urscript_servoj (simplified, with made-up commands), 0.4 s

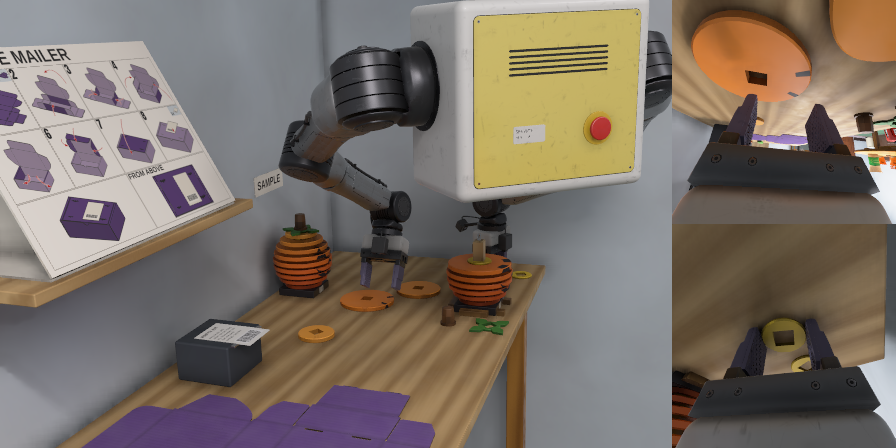R joints 56 30 -82 61 69 -67 2, 587 -260 13, 0 0 -100, 51 -86 0, 51. L joints 71 5 -113 60 94 -86 18, 493 64 52, -36 30 -88, -64 -77 0, 61. Torso joints 432. Base. Camera -1031 609 592, 93 -27 -24, -29 -95 -5
right: servoj([0.9752, 0.5279, -1.4399, 1.0588, 1.1994, -1.1748, 0.0391])
right: rq_move(117)
left: servoj([1.2314, 0.0884, -1.9708, 1.0423, 1.6337, -1.4981, 0.3077])
left: rq_move(89)
set_torso([0.432])
set_base([0.000, 0.000, 0.0000])

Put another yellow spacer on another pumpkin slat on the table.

right: servoj([1.0146, 0.5203, -1.4504, 1.2179, 1.1660, -1.2571, 0.1434])
right: rq_move(126)
left: servoj([1.2640, 0.1801, -1.9750, 1.2495, 1.5903, -1.4226, 0.4212])
set_base([0.000, 0.000, -0.0002])
